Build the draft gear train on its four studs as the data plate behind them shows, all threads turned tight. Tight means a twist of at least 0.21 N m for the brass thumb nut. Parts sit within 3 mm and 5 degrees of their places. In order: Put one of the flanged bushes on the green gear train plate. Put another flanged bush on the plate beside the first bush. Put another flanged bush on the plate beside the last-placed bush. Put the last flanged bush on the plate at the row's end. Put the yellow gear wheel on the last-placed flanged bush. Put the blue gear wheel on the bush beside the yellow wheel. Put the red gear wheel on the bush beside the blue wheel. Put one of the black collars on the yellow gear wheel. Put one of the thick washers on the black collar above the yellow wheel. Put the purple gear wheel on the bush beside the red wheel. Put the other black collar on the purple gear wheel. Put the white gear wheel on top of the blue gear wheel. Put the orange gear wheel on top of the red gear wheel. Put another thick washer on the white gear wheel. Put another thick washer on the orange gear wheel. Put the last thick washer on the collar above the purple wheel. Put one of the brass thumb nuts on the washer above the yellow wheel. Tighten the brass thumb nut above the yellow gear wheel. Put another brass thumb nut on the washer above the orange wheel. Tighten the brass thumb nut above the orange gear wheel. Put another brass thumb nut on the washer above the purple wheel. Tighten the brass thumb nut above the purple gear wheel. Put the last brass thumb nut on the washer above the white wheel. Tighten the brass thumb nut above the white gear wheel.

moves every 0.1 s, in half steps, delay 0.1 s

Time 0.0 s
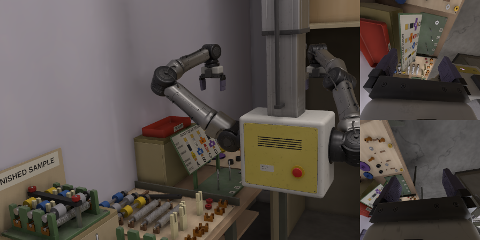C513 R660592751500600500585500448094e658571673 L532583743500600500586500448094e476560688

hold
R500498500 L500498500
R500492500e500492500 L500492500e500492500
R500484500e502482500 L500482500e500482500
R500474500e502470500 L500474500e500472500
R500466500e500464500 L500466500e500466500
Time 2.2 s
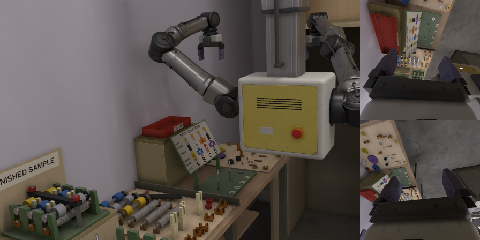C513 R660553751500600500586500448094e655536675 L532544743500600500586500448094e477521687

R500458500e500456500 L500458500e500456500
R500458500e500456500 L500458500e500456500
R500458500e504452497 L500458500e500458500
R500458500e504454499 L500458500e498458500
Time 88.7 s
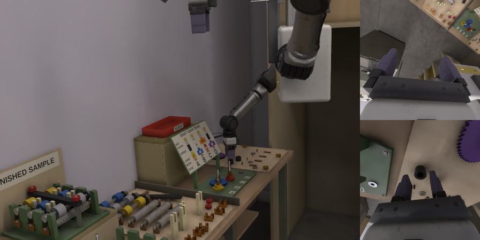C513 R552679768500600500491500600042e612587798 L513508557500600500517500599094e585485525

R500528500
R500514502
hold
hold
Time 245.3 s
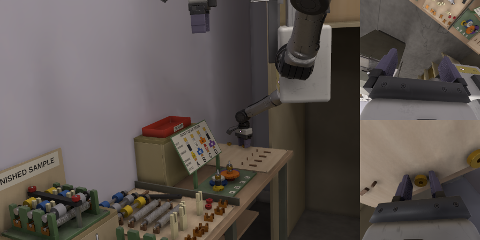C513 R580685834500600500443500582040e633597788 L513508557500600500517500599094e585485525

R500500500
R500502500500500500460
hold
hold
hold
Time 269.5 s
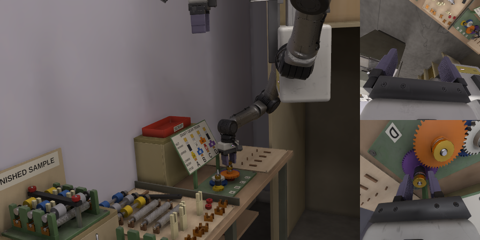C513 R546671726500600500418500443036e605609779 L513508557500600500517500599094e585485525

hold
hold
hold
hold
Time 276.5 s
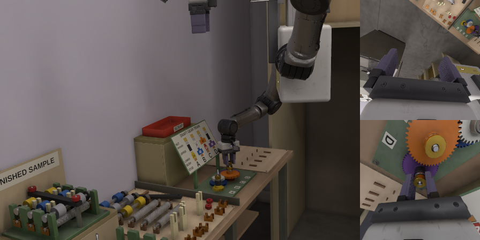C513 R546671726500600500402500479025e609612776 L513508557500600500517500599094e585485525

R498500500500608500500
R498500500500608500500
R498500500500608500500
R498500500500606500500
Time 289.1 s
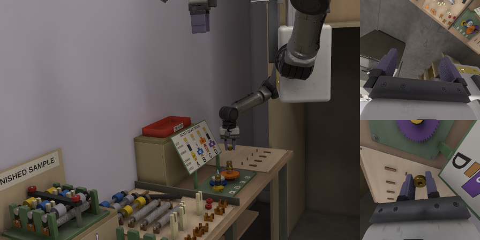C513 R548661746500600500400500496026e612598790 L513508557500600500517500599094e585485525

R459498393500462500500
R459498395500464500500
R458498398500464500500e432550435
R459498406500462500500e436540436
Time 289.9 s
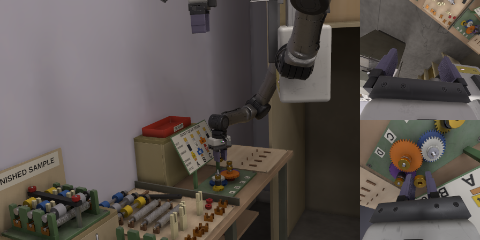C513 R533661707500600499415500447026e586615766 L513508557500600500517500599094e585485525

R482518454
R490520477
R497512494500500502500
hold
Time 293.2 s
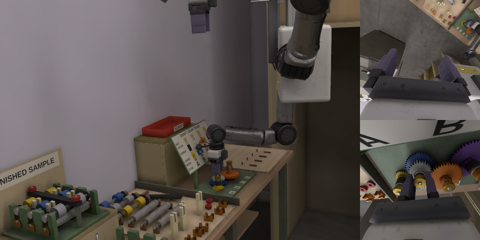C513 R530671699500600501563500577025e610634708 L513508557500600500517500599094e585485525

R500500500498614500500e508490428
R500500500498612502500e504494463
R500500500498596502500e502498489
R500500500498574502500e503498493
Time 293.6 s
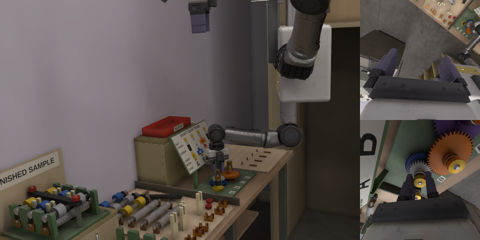C513 R530671699500600500600500508025e611632698 L513508557500600500517500599094e585485525

R500500500498542502500
R500500500500518502500
hold
hold
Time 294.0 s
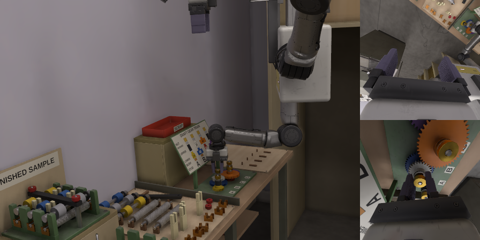C513 R530671699500600500598500481025e611632696 L513508557500600500517500599094e585485525

R500500500500498500511
hold
hold
hold
hold
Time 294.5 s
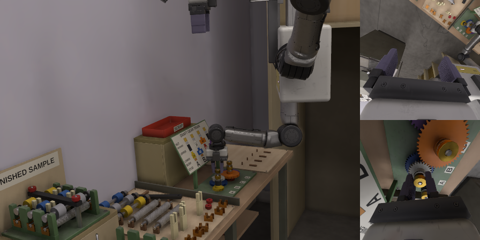C513 R530671699500600500598500482034e611632697 L513508557500600500517500598094e585485525

hold
R500500500500494500500
R498500498500456500500
R498502498500412502500e495512578
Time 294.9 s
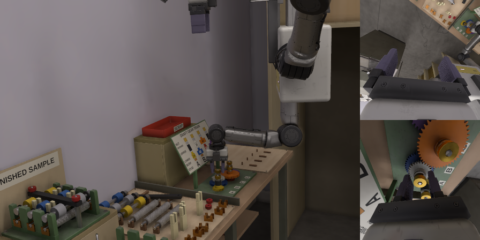C513 R530671699500600500600500493036e611632699 L513508557500600500517500599094e585485525

R498502500500388502500
R500500502500384500500
R500500500500384500500
R500500500500386500500
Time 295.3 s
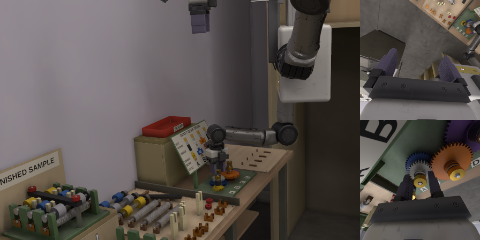C513 R530671698499600500574500567036e609634718 L513508557500600500517500599094e585485525

R500500500500386500500
R500500500500386500500e465486589
R500500498500384500500
R500500500500384500500
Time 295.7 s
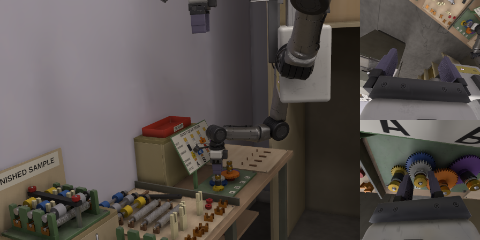C513 R530671698499600500501500600036e602631736 L513508557500600500517500599094e585485525

R500498500500386500500
R500500500500386498500
R498500500500384500500
R498500500500386500500
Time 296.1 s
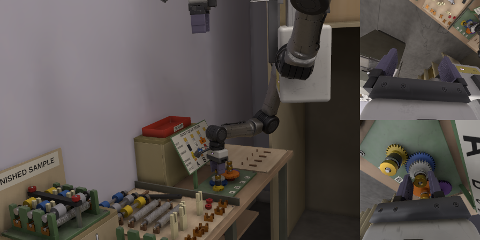C513 R530671698499600500428500569036e593625750 L513508557500600500517500599094e585485525

R500500500500386500500
R500500500500386500500
R500500500500384500500
R500498500500388500500
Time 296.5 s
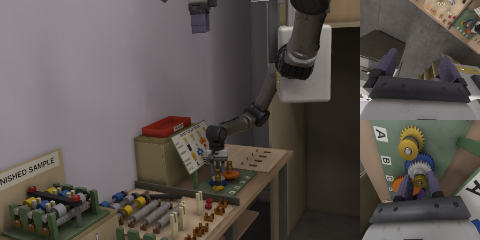C513 R530671698499600500400499495036e584618759 L513508557500600500517500599094e585485525

R500498500500404500500
R500500500500426500500
R500500500500456500500
hold
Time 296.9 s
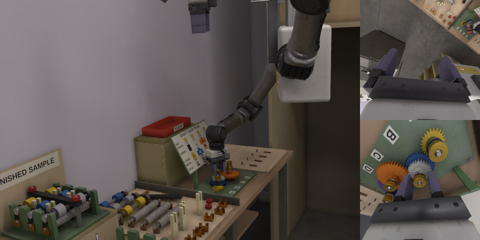C513 R530671699499600500417499444036e578613763 L513508557500600500517500599094e585485525

hold
R500500500500500500464
hold
hold
hold
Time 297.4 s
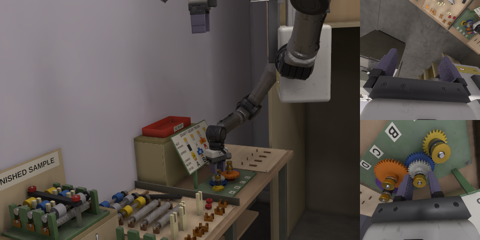C513 R530671699499600500418499443034e578613764 L513508557500600500517500599094e585485525

hold
hold
R500500498500508500500
R500500498500546500500
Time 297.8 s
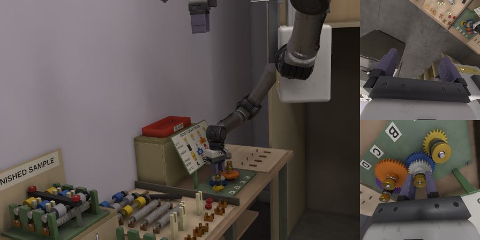C513 R530671699500600500417500444025e578613763 L513508557500600500517500599094e585485525

R500500498500588500500
R500500498498612500500
R500500498498616500500
R500500498498616500500
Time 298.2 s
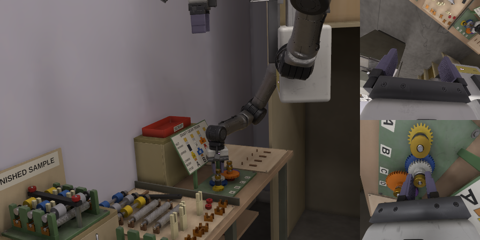C513 R530671699500600500401499510025e586619758 L513508557500600500517500599094e585485525

R500500498498616500500
R500500498498618500500e549538445
R500500498498616500500
R500500498498616500500
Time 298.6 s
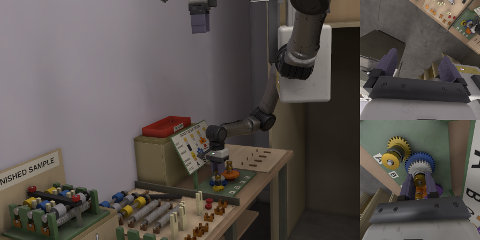C513 R530671699500600500439499579025e595626748 L513508557500600500517500599094e585485525

R498500498498618500500
R498500498498618500500
R498500498498616500500
R498500498498616500500
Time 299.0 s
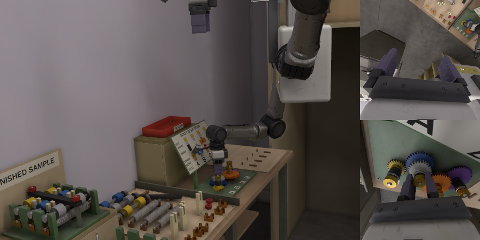C513 R530671699500600500517500599025e603632734 L513508557500600500517500599094e585485525

R498500498498616500500
R498500498498616502500
R498500498498618502500
R498500500498616500500
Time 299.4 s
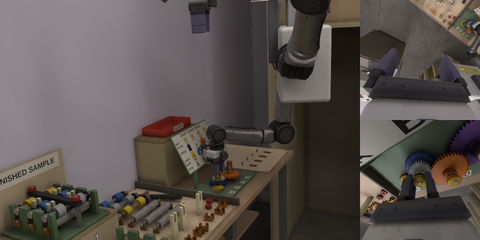C513 R530671699500600500583500555025e609634715 L513508557500600500517500599094e585485525

R500500500498614500500e514494408
R500500500498598502500
R500500500500578502500
R500500500500544502500
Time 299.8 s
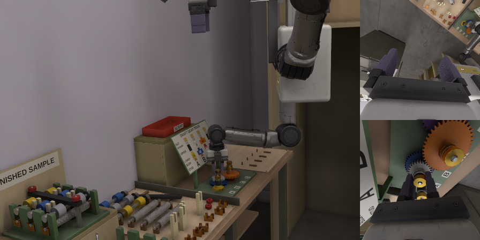C513 R530671699500600500599500490025e611632699 L513508557500600500517500599094e585485525

R500500500500518500500
hold
hold
R500500500500500500511
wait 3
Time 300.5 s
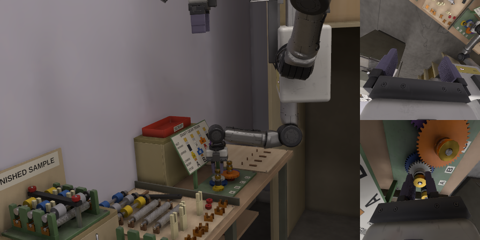C513 R530671699500600500598500482025e611632697 L513508557500600500517500599094e585485525

hold
hold
R500500500500492502500
R500500500500454502500
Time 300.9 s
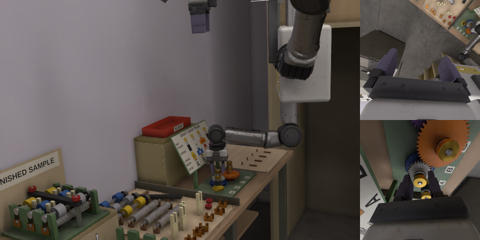C513 R530671699500600500598500482036e611632697 L513508557500600500517500599094e585485525

R500500500500412500500e495510578
R498500502500390500500
R498500502500386500500
R500500500500384500500
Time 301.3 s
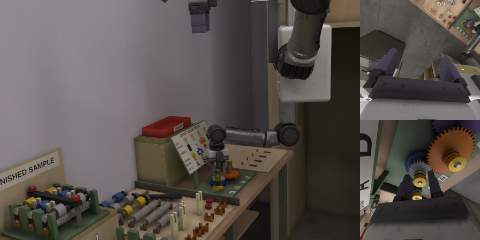C513 R530671699499600500591501541036e610634714 L513508557500600500517500598094e585485525

R500500500500384500500
R500500500500386500500
R500500500500386500500
R500500500500386500500
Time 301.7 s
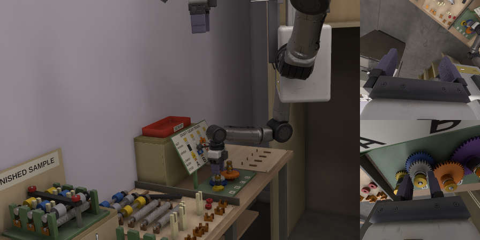C513 R530671698499600500532500595036e604632732 L513508557500600500517500599094e585485525

R498500500500384500500
R498500500500386500500
R500500500500384498500
R500500500500386500500
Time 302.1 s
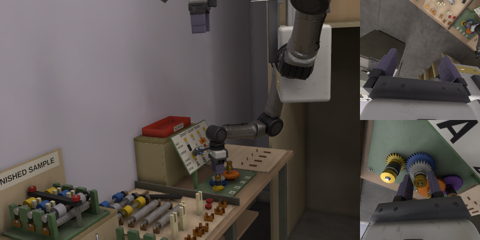C513 R530671698499600500452499588036e596627747 L513508557500600500517500599094e585485525

R500498500500386500500
R500498500500386500500
R500500500500386500500
R500500500500384500500
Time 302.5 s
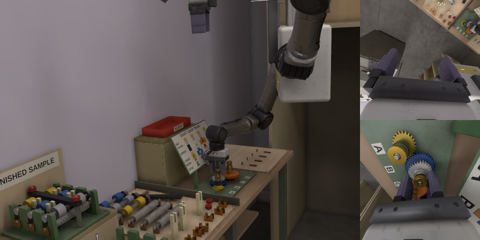C513 R530671698499600500403499526036e587620757 L513508557500600500517500599094e585485525

R500500500500388500500
R498500500500402500500
R498500500500424500500
R500500500500458500500
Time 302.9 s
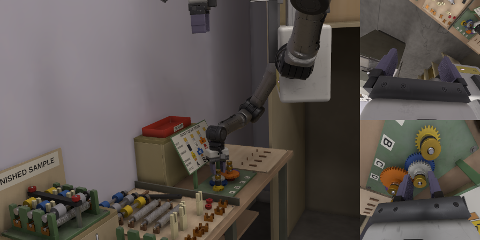C513 R530671699499600500411499454036e579614763 L513508557500600500517500599094e585485525

R502500500500484500500
hold
R500500500500500500464
hold
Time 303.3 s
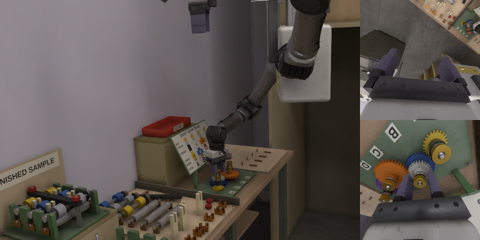C513 R530671698499600500418499443036e578613763 L513508557500600500517500599094e585485525

hold
hold
hold
hold
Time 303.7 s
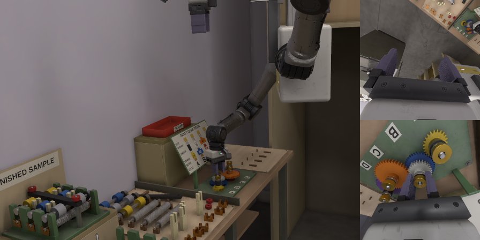C513 R530671699500600500418500443025e578613763 L513508557500600500517500599094e585485525

R500498500500508500500
R500498498500546500500
R500500498500588500500
R500500498498610500500
